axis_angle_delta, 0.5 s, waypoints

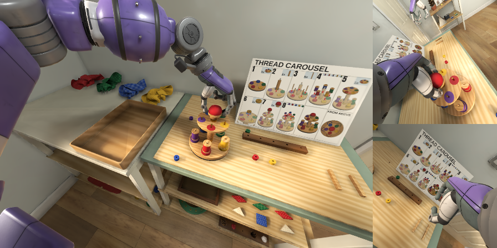R 534 -345 232, 0 0 -100, 99 17 0, 12, tips 17 28 106, 18 66 108, 6 43 74, -10 40 66. L 537 49 184, -1 1 -100, -18 98 1, 47, tips 15 -16 124, 24 -78 126, 6 -78 126, -10 -40 65. Base. Head 20 43. Camera 190 28 436, 69 24 -68, 33 -94 0

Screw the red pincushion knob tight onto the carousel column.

right position: 0.0 0.0 0.0; rotation: -0.91 0.26 -0.31 0.1; gripper: 1.2; thumb: 0.0 0.0 0.0; index: -0.1 0.0 0.0; middle: 0.0 0.0 0.0; ring: 0.0 0.0 0.0
left position: 0.0 0.0 0.1; rotation: -0.01 -0.01 1.00 41.2; gripper: 4.6; thumb: 0.0 0.1 0.0; index: 0.0 0.1 0.0; middle: 0.0 0.0 0.0; ring: 0.0 0.0 0.0
base: 0.0 0.0 0.0
